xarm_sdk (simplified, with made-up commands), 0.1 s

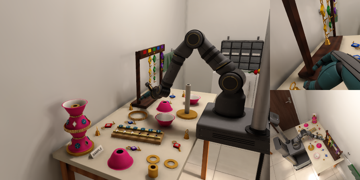R 570 -60 83, 83 12 -55, 13 -99 -3, 19, tips 13 17 104, 13 62 105, 5 37 62. Base. Camera 17 1027 537, 46 -83 -31, -88 -47 -3
arm.set_servo_cartesian([569.9, -60.1, 83.3, -176.6, -56.7, 4.5])
arm.set_gripper_position(203)
arm.move_thumb(12.7, 17.3, 104.4)
arm.move_index(12.7, 61.5, 105.0)
arm.move_middle(5.4, 36.7, 61.9)
base.move(0.0, 0.0, 0.0)

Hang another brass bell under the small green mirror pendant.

arm.set_servo_cartesian([597.0, -47.8, 56.5, -180.1, -59.1, 11.8])
arm.move_thumb(12.9, 17.4, 104.5)
arm.move_middle(5.4, 36.6, 61.4)
base.move(0.0, -0.1, 0.0)
